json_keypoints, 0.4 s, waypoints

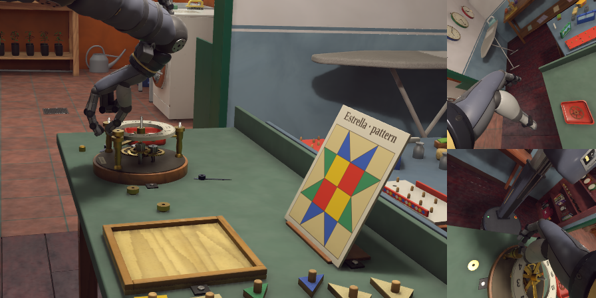R 377 -342 906, -2 1 -100, -74 67 2, 5, tips 16 50 116, 23 70 125, 6 70 125, -10 40 66, -21 39 60. L 627 -23 1111, 0 0 -100, -100 0 0, 96, tips 15 12 123, 21 -106 124, 4 -106 125, -13 -107 122, -28 -104 102. Base. Camera -136 -1465 1230, 55 79 -28, 83 -56 5
{"right": {"points": [379.2, -342.3, 1026.3, 386.1, -349.9, 906.0, 367.5, -333.2, 906.5], "thumb": [15.5, 50.1, 116.3], "index": [23.4, 70.1, 125.3], "middle": [6.1, 70.1, 125.2], "ring": [-9.9, 40.1, 65.7], "little": [-21.0, 39.4, 59.6]}, "left": {"points": [627.2, -22.4, 1231.4, 569.4, -22.8, 1111.3, 685.4, -22.6, 1111.6], "thumb": [15.1, 12.0, 123.1], "index": [21.1, -105.7, 124.2], "middle": [4.0, -106.2, 125.3], "ring": [-12.5, -106.9, 121.5], "little": [-28.1, -104.4, 102.2]}, "base": [0.0, 0.0, 0.000]}

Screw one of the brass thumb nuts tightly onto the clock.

{"right": {"points": [388.1, -349.3, 1027.3, 415.6, -374.2, 907.1, 359.7, -323.8, 907.5], "thumb": [5.4, -1.2, 123.4], "index": [24.3, 70.2, 125.2], "middle": [6.0, 70.4, 125.2], "ring": [-9.9, 40.2, 65.6], "little": [-21.1, 39.3, 59.3]}, "left": {"points": [630.4, -24.9, 1229.2, 572.3, -25.0, 1109.3, 688.3, -24.8, 1109.2]}}
